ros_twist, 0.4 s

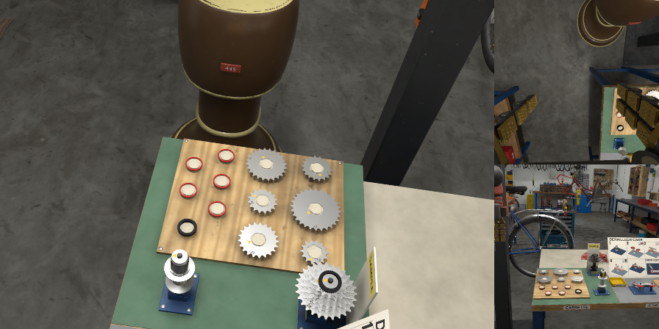R 398 -297 377, 0 0 -100, 0 100 0, 132. Base. Camera 1431 50 1023, -64 2 -77, -9 99 10

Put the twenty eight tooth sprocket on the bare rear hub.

twist: {linear: {x: 0.011, y: -0.001, z: -0.005}, angular: {x: 0.00, y: 0.01, z: 0.00}}
gripper: {position: 0.132}
cmd_vel: {linear: {x: 0.153, y: 0.000}, angular: {z: 0.000}}
